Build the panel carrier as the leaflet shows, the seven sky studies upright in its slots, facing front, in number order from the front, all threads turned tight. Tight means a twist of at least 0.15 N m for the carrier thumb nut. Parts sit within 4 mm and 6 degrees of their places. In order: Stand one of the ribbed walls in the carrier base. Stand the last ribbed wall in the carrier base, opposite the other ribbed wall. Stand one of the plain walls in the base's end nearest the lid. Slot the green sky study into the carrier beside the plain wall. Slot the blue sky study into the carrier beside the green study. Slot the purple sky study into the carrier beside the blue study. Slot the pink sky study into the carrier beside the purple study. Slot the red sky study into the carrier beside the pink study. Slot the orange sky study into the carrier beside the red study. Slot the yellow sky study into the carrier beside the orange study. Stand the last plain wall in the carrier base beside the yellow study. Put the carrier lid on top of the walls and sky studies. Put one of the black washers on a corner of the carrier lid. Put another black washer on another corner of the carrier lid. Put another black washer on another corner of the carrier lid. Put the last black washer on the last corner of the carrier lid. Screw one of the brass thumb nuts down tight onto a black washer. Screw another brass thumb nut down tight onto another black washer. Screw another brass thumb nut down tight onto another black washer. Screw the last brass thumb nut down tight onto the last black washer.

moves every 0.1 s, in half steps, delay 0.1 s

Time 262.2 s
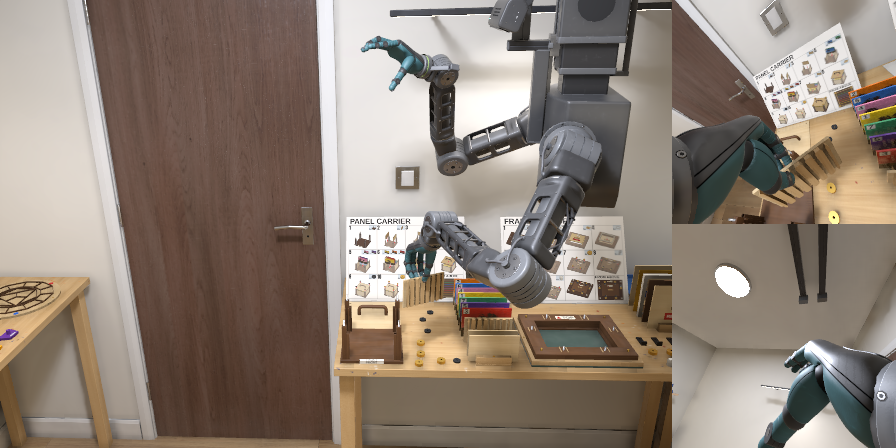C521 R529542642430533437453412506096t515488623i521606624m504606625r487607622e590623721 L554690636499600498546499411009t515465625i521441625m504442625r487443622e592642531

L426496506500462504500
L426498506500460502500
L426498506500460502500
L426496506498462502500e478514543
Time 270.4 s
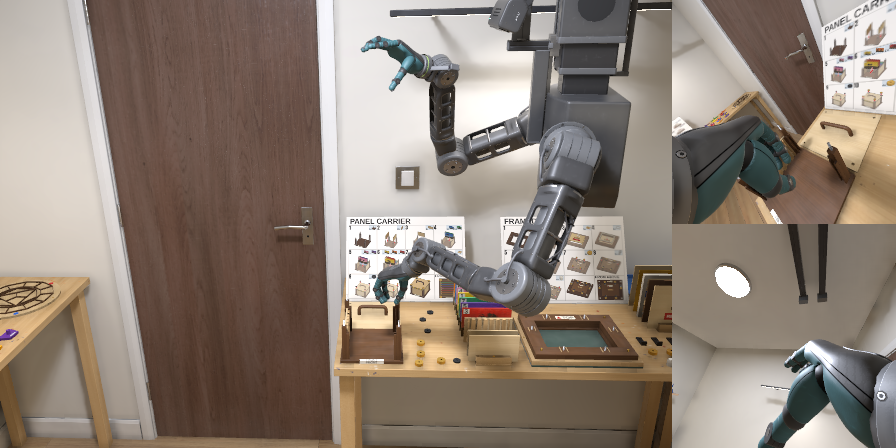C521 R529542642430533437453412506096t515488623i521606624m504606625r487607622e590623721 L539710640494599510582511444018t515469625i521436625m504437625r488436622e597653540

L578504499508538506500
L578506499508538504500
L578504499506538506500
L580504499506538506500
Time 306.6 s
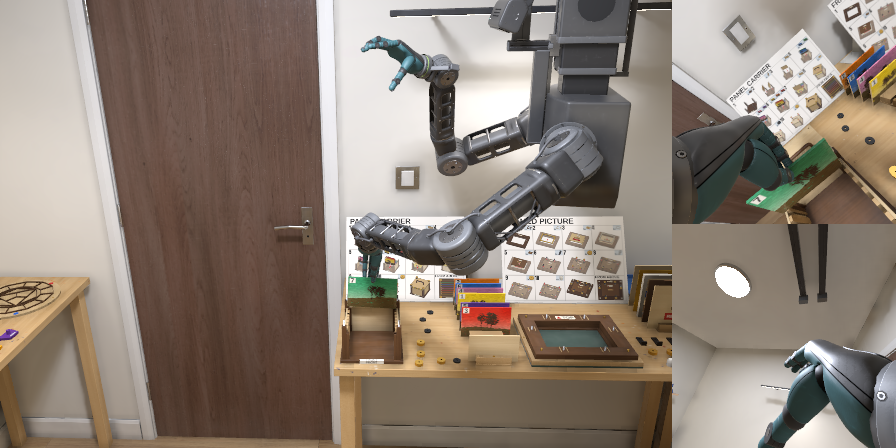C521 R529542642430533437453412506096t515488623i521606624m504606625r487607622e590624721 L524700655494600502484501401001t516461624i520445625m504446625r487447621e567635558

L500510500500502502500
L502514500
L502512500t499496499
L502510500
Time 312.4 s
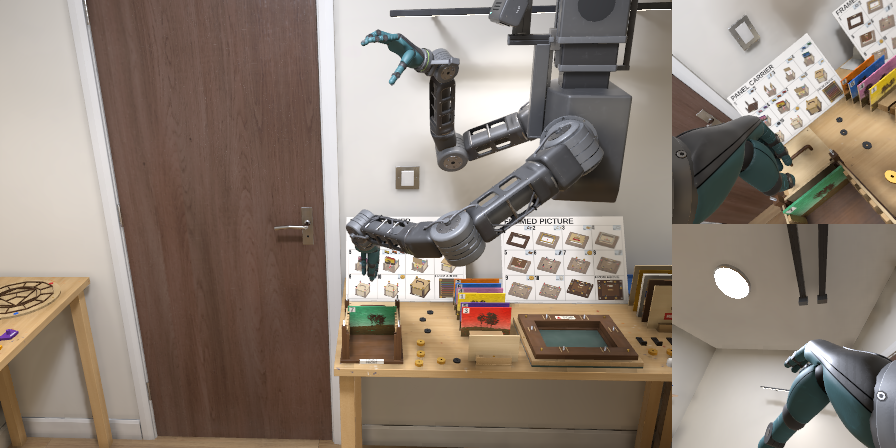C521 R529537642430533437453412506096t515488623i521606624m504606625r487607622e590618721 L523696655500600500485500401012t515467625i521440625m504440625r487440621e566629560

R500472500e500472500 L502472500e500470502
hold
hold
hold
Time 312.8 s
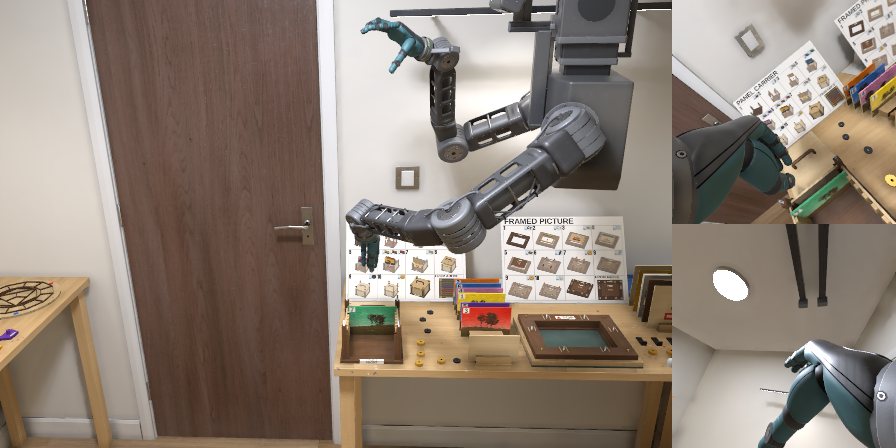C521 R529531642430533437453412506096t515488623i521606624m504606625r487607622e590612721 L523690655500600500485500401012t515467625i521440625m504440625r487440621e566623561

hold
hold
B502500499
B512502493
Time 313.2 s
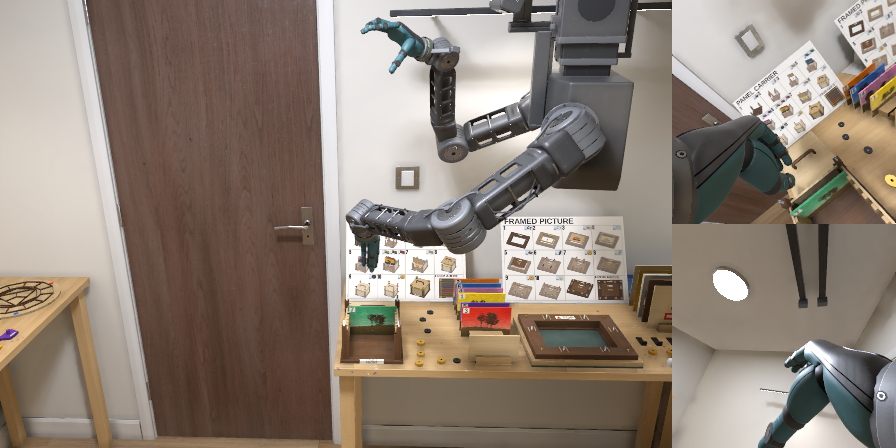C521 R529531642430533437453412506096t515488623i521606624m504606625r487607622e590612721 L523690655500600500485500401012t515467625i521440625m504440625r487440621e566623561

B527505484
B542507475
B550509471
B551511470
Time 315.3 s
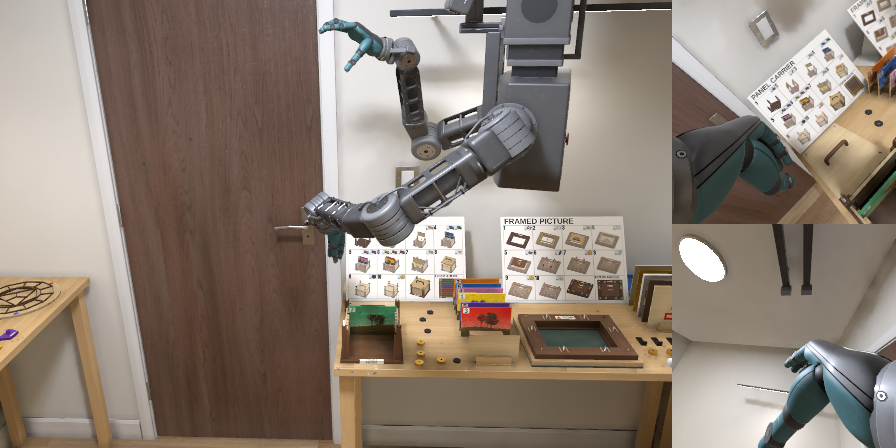C521 R501531660423533446454412511096t515488623i521606624m504606625r487607622e571612730 L496690673500600500473500404012t515467625i521440625m504440625r487440621e527623574

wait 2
L531526505
L561552510502498500500
L582570514502496500500
L582568514
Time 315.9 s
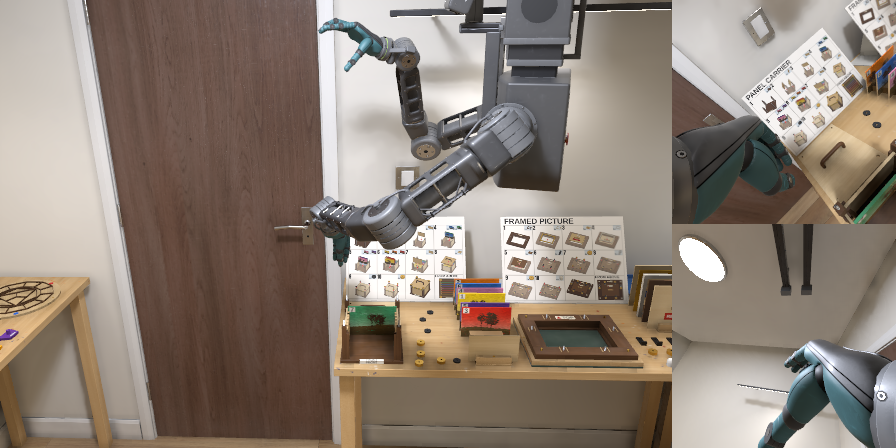C521 R501531660423533446454412511096t515488623i521606624m504606625r487607622e571612730 L502695674501600500473500404012t515467625i521440625m504440625r487440621e529626573

L590562516502496500500
L598552517502496500500
L604532516504494500500
L608514518504494500500
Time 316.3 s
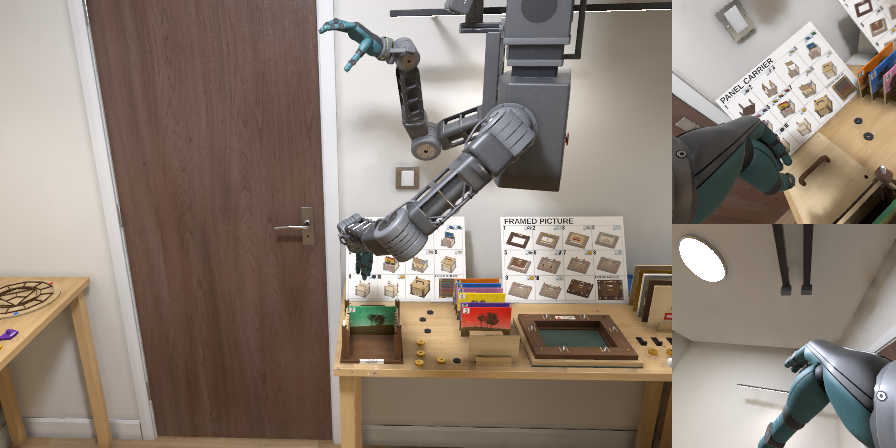C521 R501531660423533446454412511096t515488623i521606624m504606625r487607622e571612730 L524709677500600501477501403012t515467625i521440625m504440625r487440621e537635572

L610506518502494500500
L610504520502494500500
L610502520504492500500
L612502518504492500500
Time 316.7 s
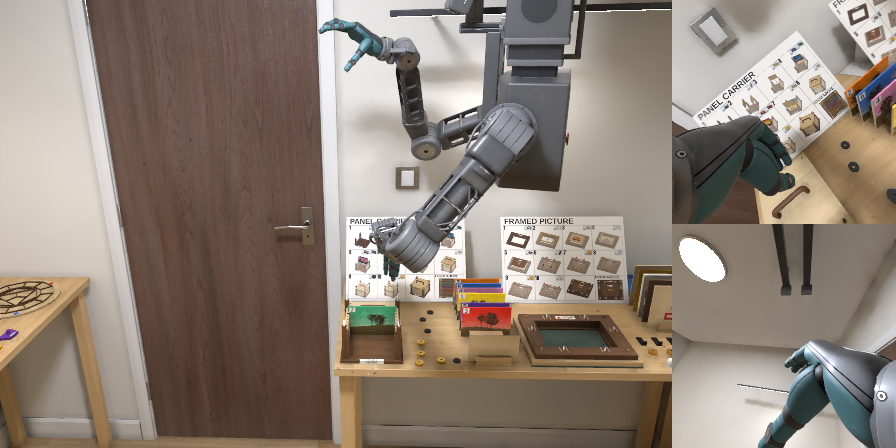C521 R501531660423533446454412511096t515488623i521606624m504606625r487607622e571612730 L544711681500600503481503402012t515467625i521440625m504440625r487440621e543639570

L612504518504494500500
L610504518502494500500e557538509
L610504518502494500500e561536510
L610502520504494500500e569536512
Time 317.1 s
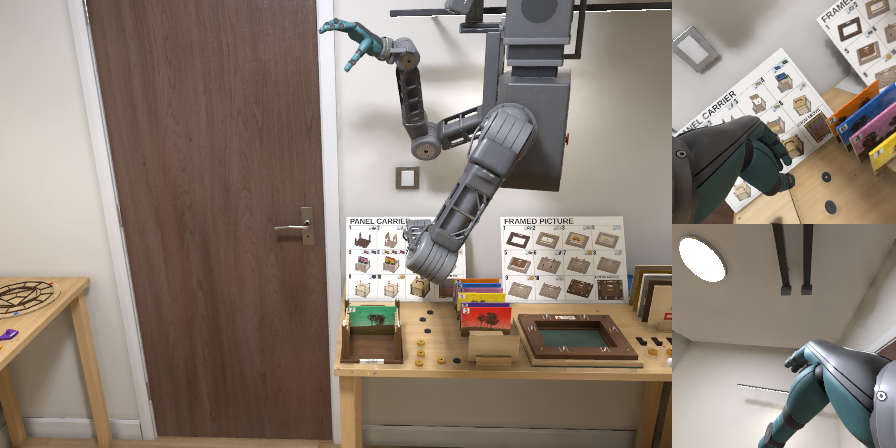C521 R501531660423533446454412511096t515488623i521606624m504606625r487607622e571612730 L568711685500600505486505401012t515467625i521440625m504440625r487440621e555648571

L612504518504492500500e578536513
L610502518502492500500
L610506518502494500500
L606510518502496500500
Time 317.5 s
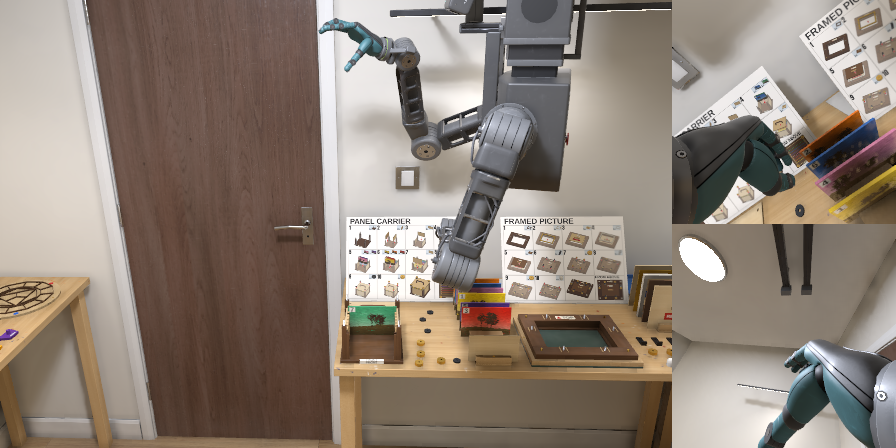C521 R501531660423533446454412511096t515488623i521606624m504606625r487607622e571612730 L592712689500600507491507401012t515467625i521440625m504440625r487440621e570655574

L592520515502496500500
L572526513
L539522506
L512512501
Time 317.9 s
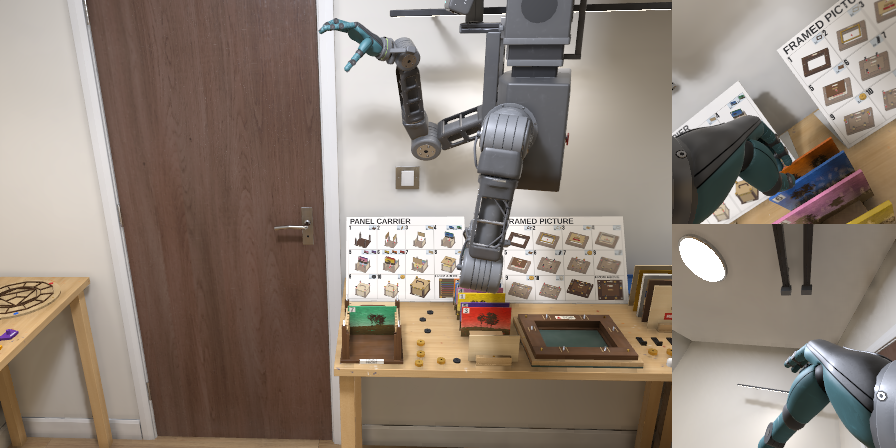C521 R501531660423533446454412511096t515488623i521606624m504606625r487607622e571612730 L611716692500600509494509401012t515467625i521440625m504440625r487440621e586659578

hold
L500502500
hold
hold
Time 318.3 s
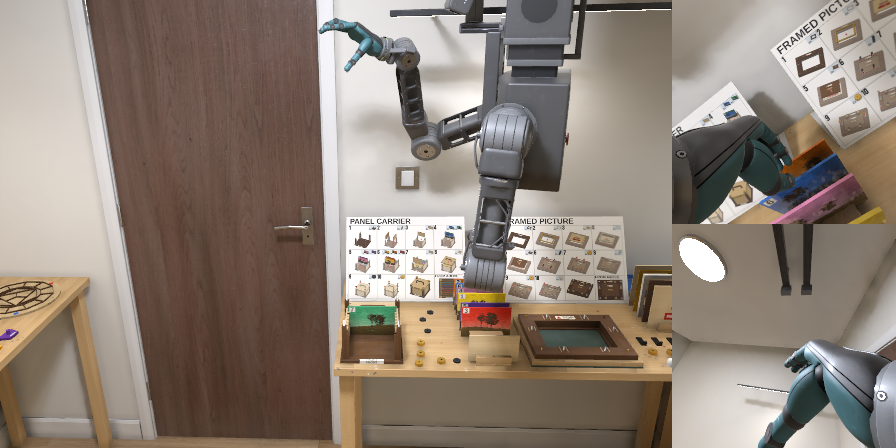C521 R501531660423533446454412511096t515488623i521606624m504606625r487607622e571612730 L613717693500600509494509401012t515467625i521440625m504440625r487440621e587659578

L500510500492500501500
L500520500486500499500
L500524502488500499500
L500524500492500501500
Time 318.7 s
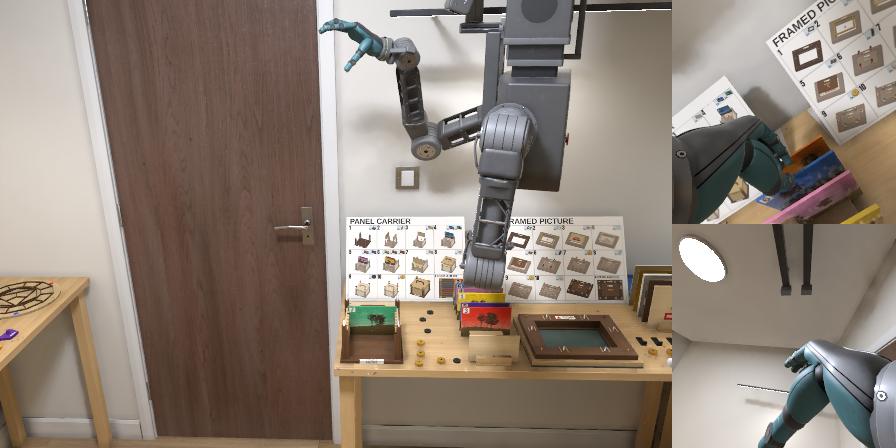C521 R501531660423533446454412511096t515488623i521606624m504606625r487607622e571612730 L613720693501600502494502400012t515467625i521440625m504440625r487440621e587659581

L500524498
L500520500
L500512500
hold
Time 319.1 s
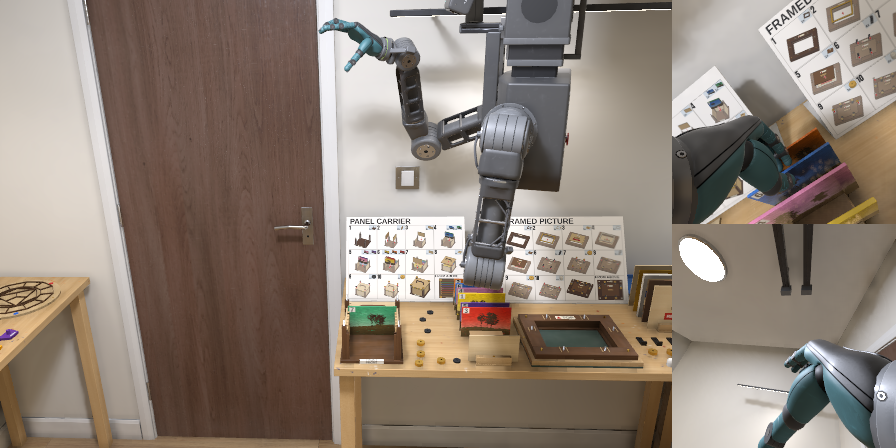C521 R501531660423533446454412511096t515488623i521606624m504606625r487607622e571612730 L613724692500600500494500400012t515467625i521440625m504440625r487440621e588659582

hold
Lt500494500i500505500m500505500r500504500
hold
Lt500494500i500505500m500505500r500504500
Lt500494500i500506500m500506500r500504500
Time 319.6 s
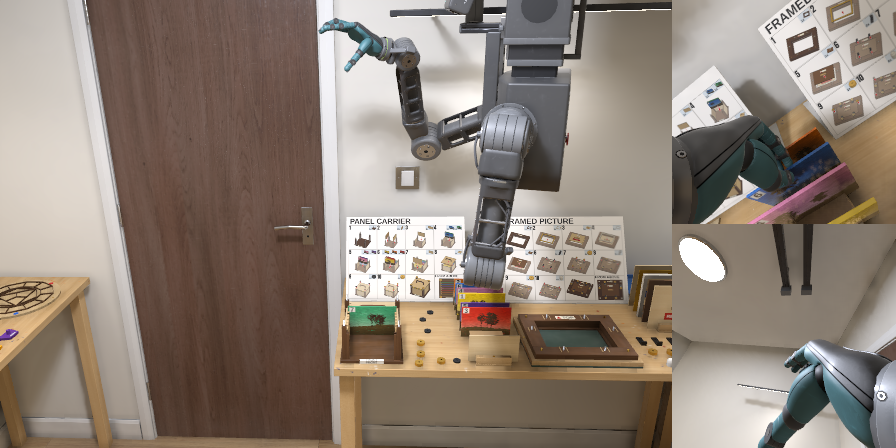C521 R501531660423533446454412511096t515488623i521606624m504606625r487607622e571612730 L613725692500600500494500400004t515462625i521444626m504444626r487443621e588659583

Lt500497499i500501500m500501500r500507500
Lt501495498i499502499m500501499
Lr501500500
Lm500500499r501501500
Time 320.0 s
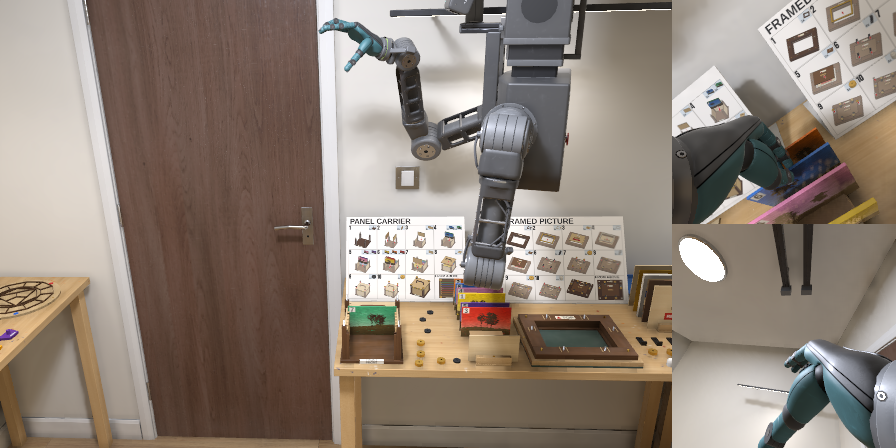C521 R501531660423533446454412511096t515488623i521606624m504606625r487607622e571612730 L613725692500600500494500400002t515462625i521446626m504446625r487447622e588659583

Li500501499
Lr500501499
Lr500502499
L500498500t500496499
L500488502
L500476504
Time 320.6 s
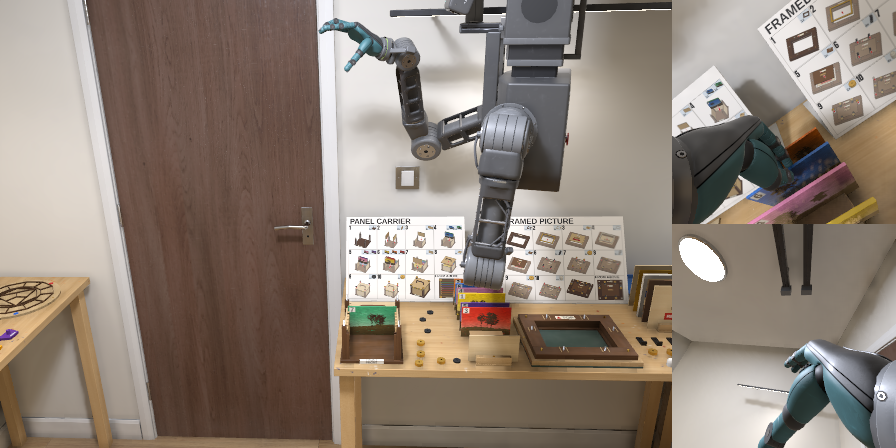C521 R501531660423533446454412511096t515488623i521606624m504606625r487607622e571612730 L613724692500600500494500400002t515462625i521445625m504445625r487446622e588659582

L494466505
L482456502i500501500
L460446502
L438438504e450492499
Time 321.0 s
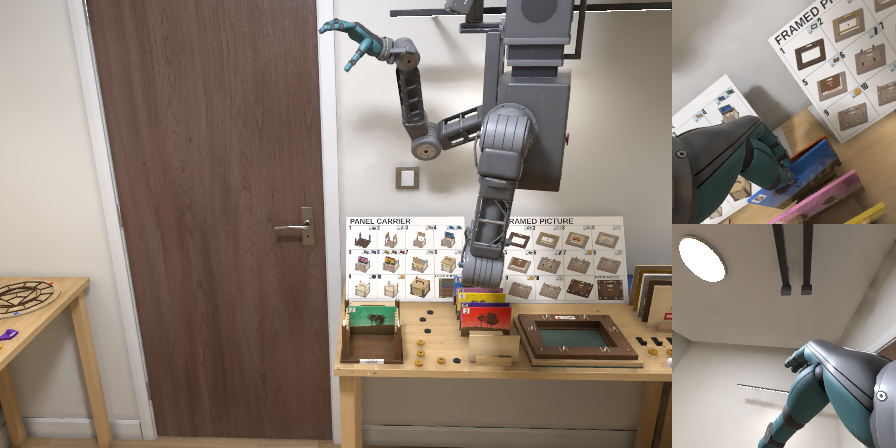C521 R501531660423533446454412511096t515488623i521606624m504606625r487607622e571612730 L610716693500600500494500400002t515461625i521445626m504445625r487447622e586659582

L424432505i500503499
L420428505
L422430499
L419432492
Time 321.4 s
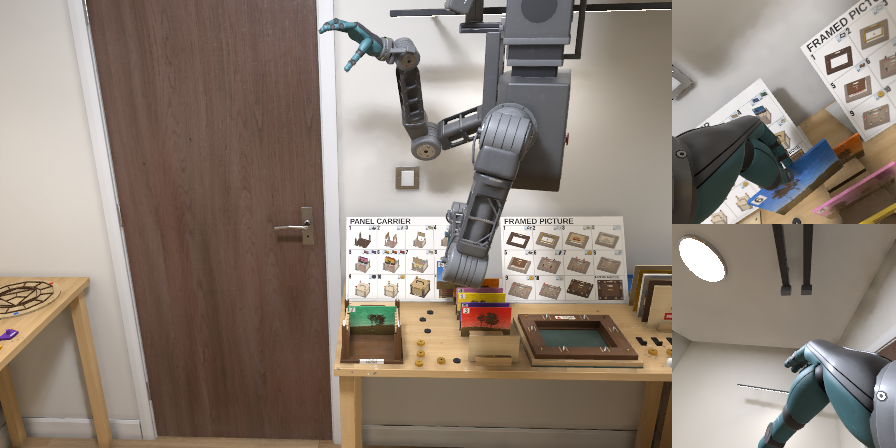C521 R501531660423533446454412511096t515488623i521606624m504606625r487607622e571612730 L593700694500600500494500400002t515461625i521445626m504445625r487448622e573657581

L419438473498502500500
L422446457500504502500
L419464445
L416480442500504502500
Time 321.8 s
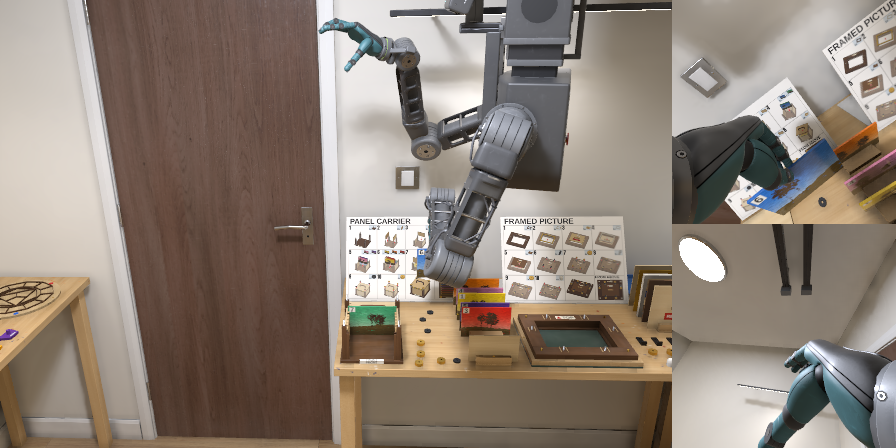C521 R501531660423533446454412511096t515488623i521606624m504606625r487607622e571612730 L575689686499600501492501400002t515461625i521445626m504445625r487448622e562652573

L412490440500504502500
L410496440500504504500
L412500440500504504500
L412500440502504502500
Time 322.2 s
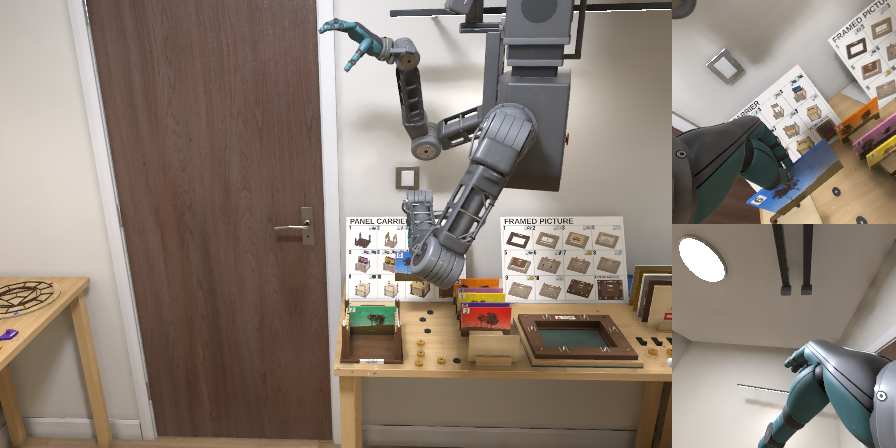C521 R501531660423533446454412511096t515488623i521606624m504606625r487607622e571612730 L559688675497600501489501401002t515461625i521445626m504445625r487448622e555646563

L412498440502504502500
L410498438500504502500
L412500440500504502500
L412502440500504502500
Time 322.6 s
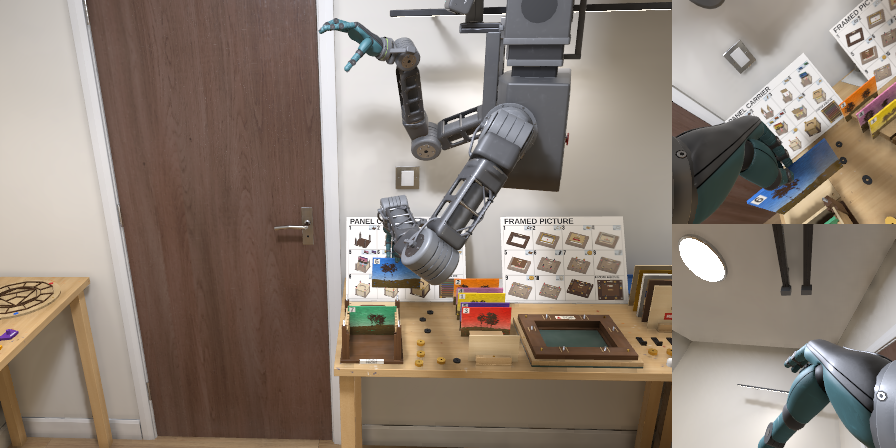C521 R501531660423533446454412511096t515488623i521606624m504606625r487607622e571612730 L538687660496600503486502401002t515461625i521445626m504445625r487448622e548634547

L417514446500504502500
L427530453500504502500
L457550470
L485558489
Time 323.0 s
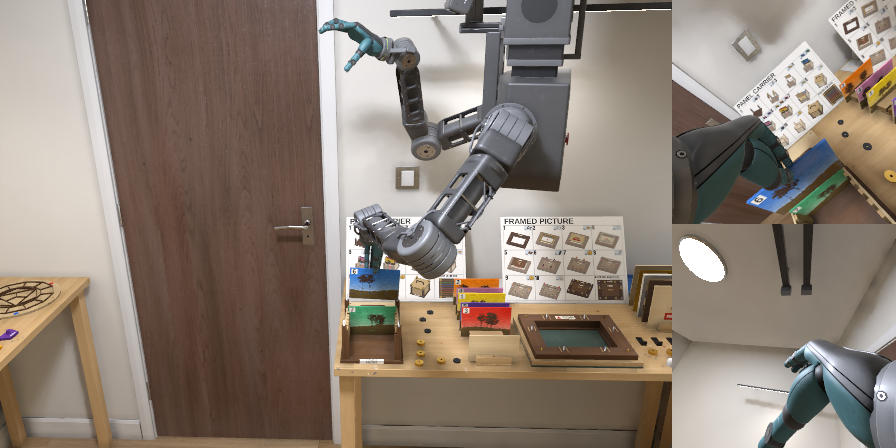C521 R501531660423533446454412511096t515488623i521606624m504606625r487607622e571612730 L524692651494600503483502401002t515461625i521445626m504445625r487448622e546629542

L502544500
L502520502
L500506498
L500502500
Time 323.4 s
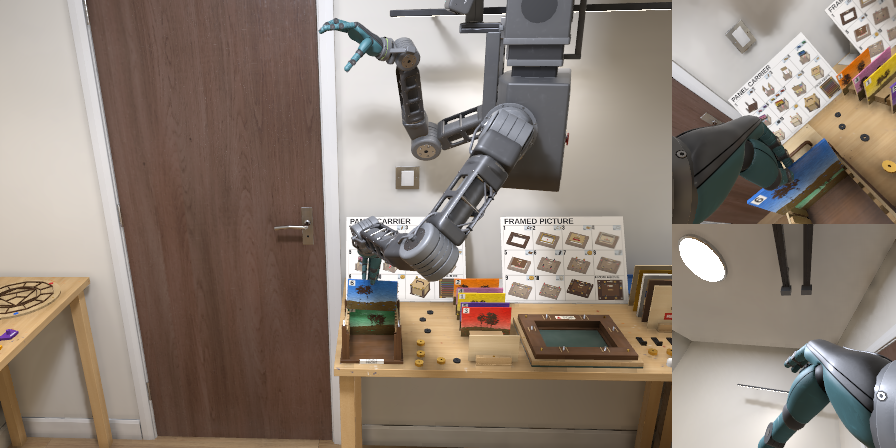C521 R501531660423533446454412511096t515488623i521606624m504606625r487607622e571612730 L523699650495600503483502401002t515461625i521445626m504445625r487448622e547631543

L500502500
hold
hold
hold
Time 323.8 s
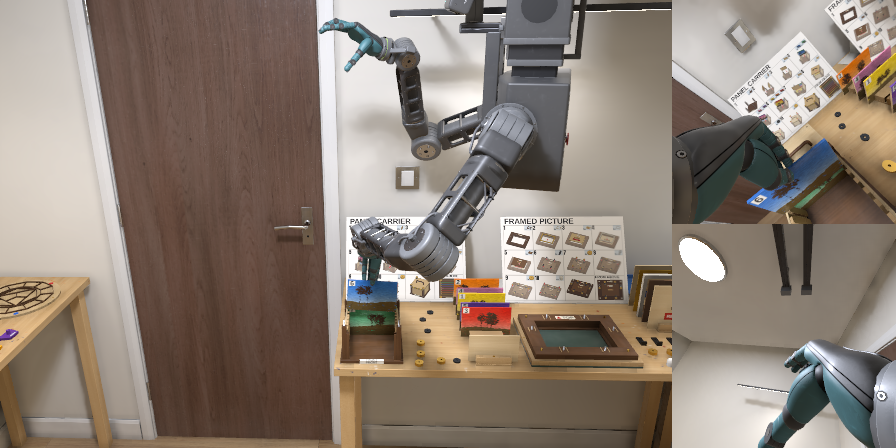C521 R501531660423533446454412511096t515488623i521606624m504606625r487607622e571612730 L523699650494600503483502401002t515461625i521445626m504445625r487448622e547631544

L502504500500500502500
L502508500500500504500
L504510500
L502510500
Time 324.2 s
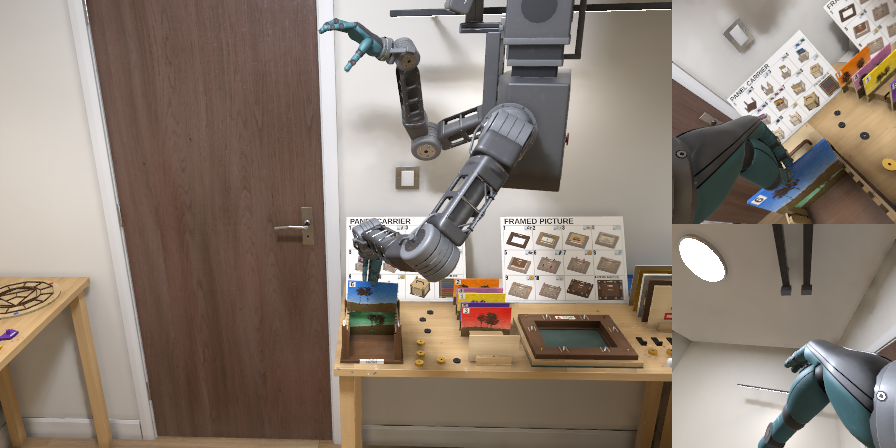C521 R501531660423533446454412511096t515488623i521606624m504606625r487607622e571612730 L524701650493600503483502401002t515461625i521445626m504445625r487448622e548632543

L502510500
L502508500500498498500
L498506500499498494500
L494508501501500492500
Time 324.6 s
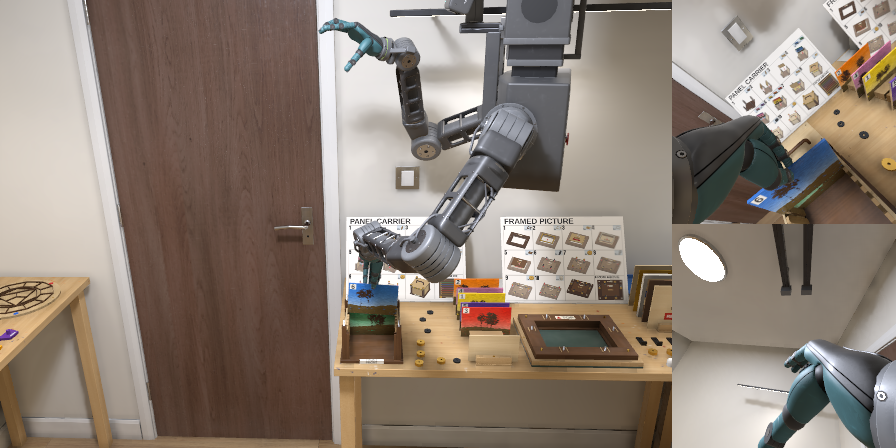C521 R501531660423533446454412511096t515488623i521606624m504606625r487607622e571612730 L524703650494600503484502401002t515461625i521445626m504445625r487448622e548632544

L490512499503502492500
L491514495505500493500
L494508497
hold
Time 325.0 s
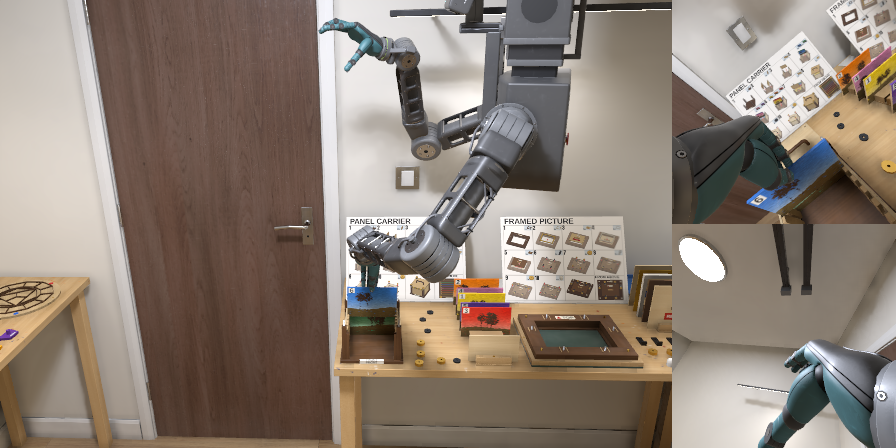C521 R501531660423533446454412511096t515488623i521606624m504606625r487607622e571612730 L522705650499600506484506401002t515461625i521445626m504445625r487448622e548633545

hold
hold
L500514500
L500530500500500498500
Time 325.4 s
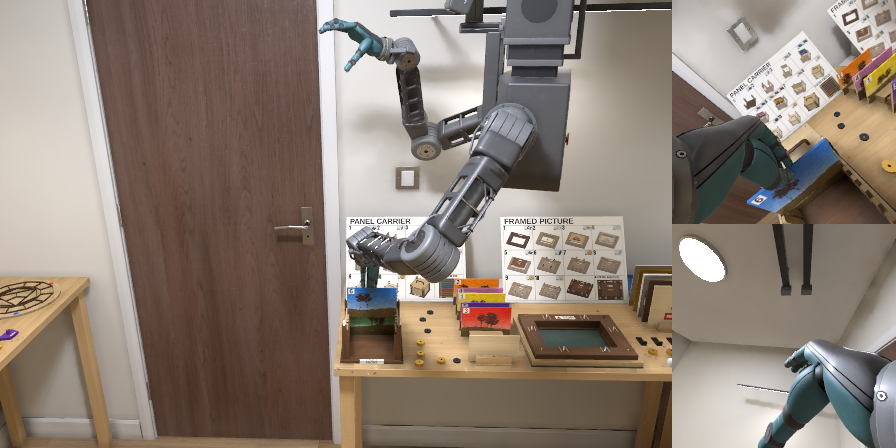C521 R501531660423533446454412511096t515488623i521606624m504606625r487607622e571612730 L522705650499600506484506401002t515461625i521445626m504445625r487448622e548633545

L502538498514500497500
L501536494530502497500
L501536490538500498500
L499534492540498498500
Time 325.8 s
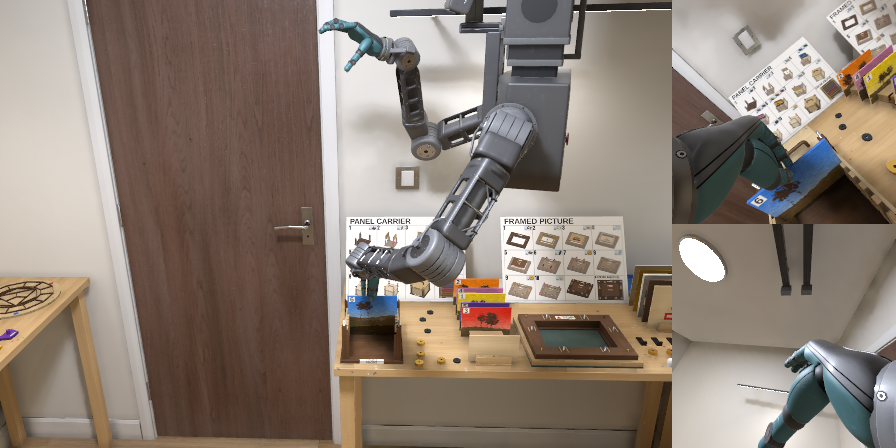C521 R501531660423533446454412511096t515488623i521606624m504606625r487607622e571612730 L523713649501598519484519403002t515461625i521445626m504445625r487448622e551635545

L499534494540500498500
L499532492540500498500t499496499
L499530494540500498500
L499528494540500498500
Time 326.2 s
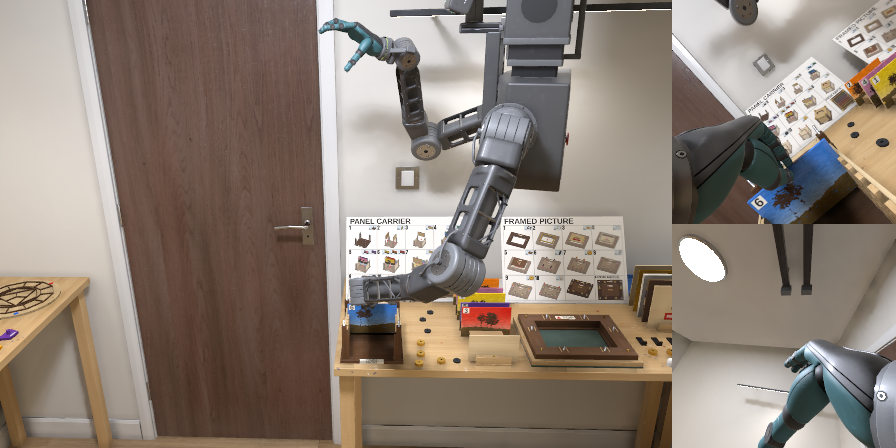C521 R501531660423533446454412511096t515488623i521606624m504606625r487607622e571612730 L522719649503588547485547413002t515462625i521444626m504445625r487448622e563644546

L500524496540500498500
L502522496538500498500
L502514498524500500500
hold
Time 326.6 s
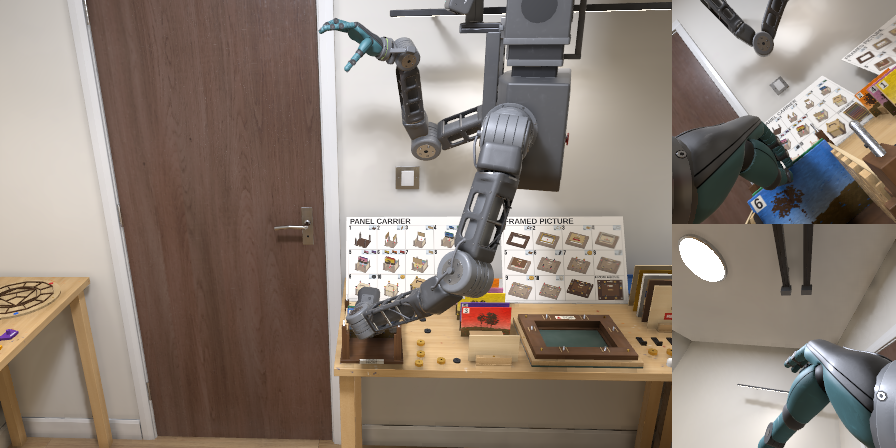C521 R501531660423533446454412511096t515488623i521606624m504606625r487607622e571612730 L522723648503571571487570430002t514461625i521444626m504445625r487448622e571652559

hold
hold
L500500500500500500500
hold
hold
